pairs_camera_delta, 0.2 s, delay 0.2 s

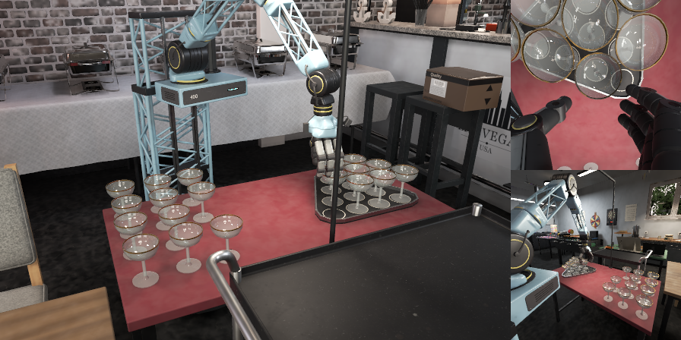R 224 -18 1431, 4 93 37, 22 35 -91, 86, tips 0 -55 176, 30 60 178, 0 54 178, -30 54 178. Base. Camera 689, -1 -92 -39

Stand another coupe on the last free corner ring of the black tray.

position x=-96 y=-1 z=-25 rotation rx=+0.0 ry=-7.4 rz=-2.6 grip=+1 thumb thumb_x=+0 thumb_y=+0 thumb_z=+0 index index_x=+0 index_y=+0 index_z=+0 middle middle_x=+0 middle_y=+0 middle_z=+0 ring ring_x=+0 ring_y=+0 ring_z=+0 | base forward=+0 left=+0 turn_left=+0.0
